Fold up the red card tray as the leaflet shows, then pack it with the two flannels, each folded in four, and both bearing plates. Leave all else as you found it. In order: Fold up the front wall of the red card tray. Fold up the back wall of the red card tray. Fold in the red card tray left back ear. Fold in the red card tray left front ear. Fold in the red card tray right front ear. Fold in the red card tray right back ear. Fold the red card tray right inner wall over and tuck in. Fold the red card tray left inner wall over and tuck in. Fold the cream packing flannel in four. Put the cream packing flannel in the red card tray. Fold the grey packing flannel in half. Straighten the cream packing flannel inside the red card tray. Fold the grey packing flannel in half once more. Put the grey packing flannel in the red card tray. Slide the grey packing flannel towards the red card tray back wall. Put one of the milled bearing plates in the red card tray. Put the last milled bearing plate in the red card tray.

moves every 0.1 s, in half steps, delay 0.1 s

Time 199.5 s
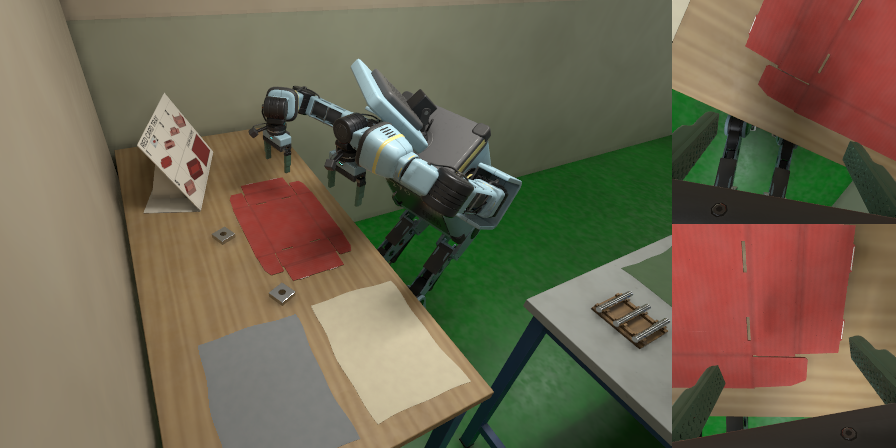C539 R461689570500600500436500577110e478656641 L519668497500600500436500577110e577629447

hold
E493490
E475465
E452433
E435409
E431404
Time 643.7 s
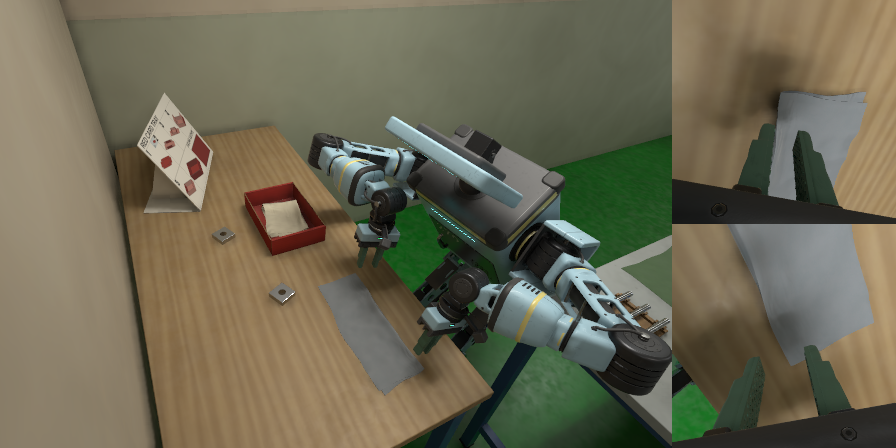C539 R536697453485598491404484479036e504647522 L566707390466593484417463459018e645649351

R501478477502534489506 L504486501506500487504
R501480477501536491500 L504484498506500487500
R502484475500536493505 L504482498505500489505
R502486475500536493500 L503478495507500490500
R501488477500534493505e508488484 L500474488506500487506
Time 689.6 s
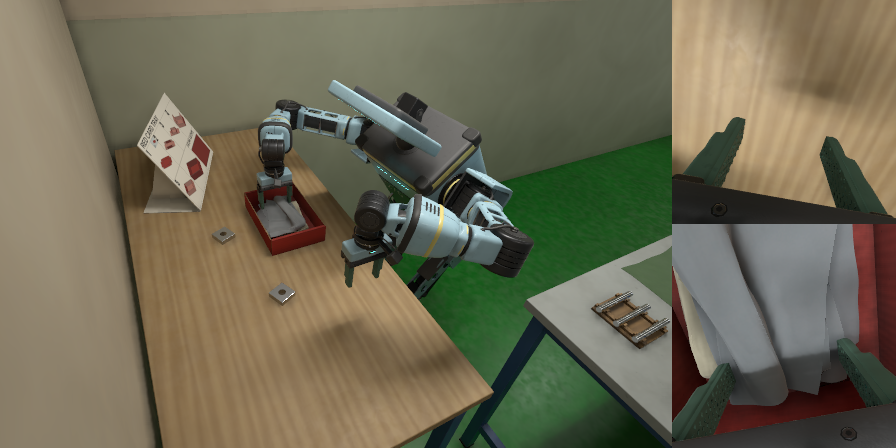C539 R461710539500600500410500456090e467660615 L529680423500600500410500456067e604641412

R505482503
R510486507500500500460
R514496507501500498472
R514506507
R508508505
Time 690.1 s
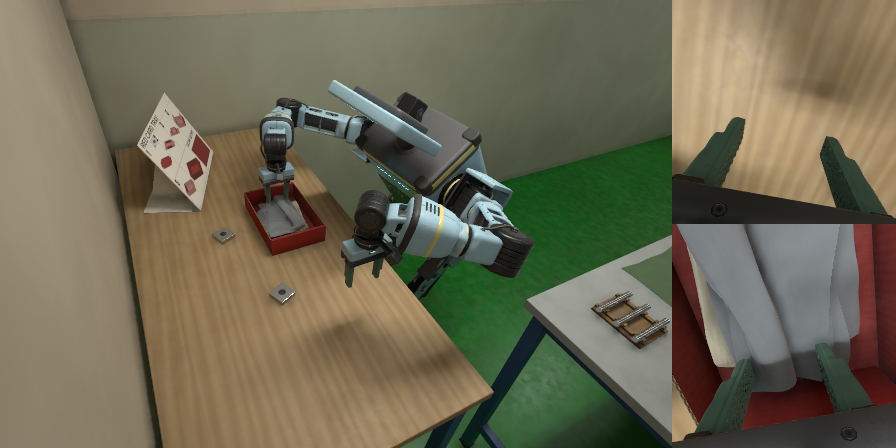C539 R464707540500600500410500456048e467659616 L529680423500600500410500456067e604641412

R502508501
R500512500
R501518498
R500518500
R500514500
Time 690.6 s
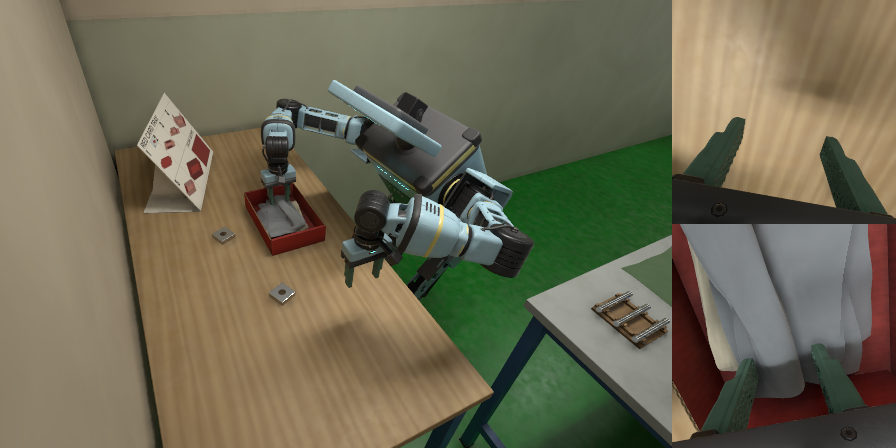C539 R464710540500600500410500456048e467660616 L529680423500600500410500456067e604641412

R500510500
R500508500
hold
hold
hold
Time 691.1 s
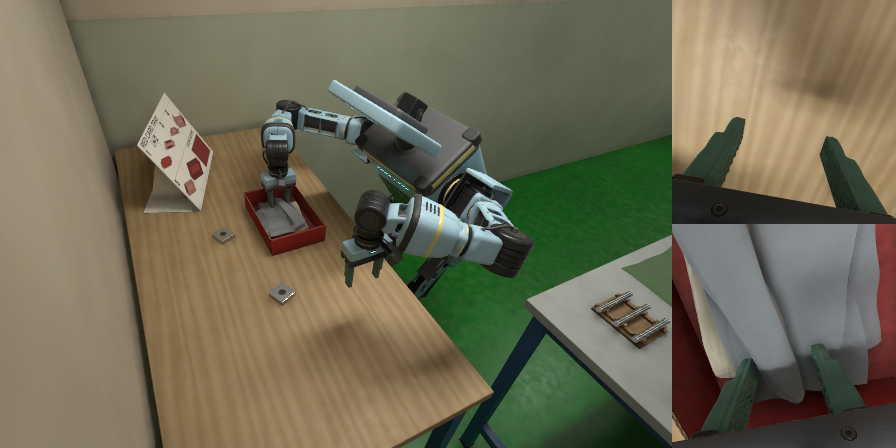C539 R464712540500600500410500456048e467661617 L529680423500600500410500456067e604641412

hold
hold
R500502500
hold
R500504500
hold
hold
R500502500
hold
hold
hold
R500502500
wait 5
R498502499500500500504
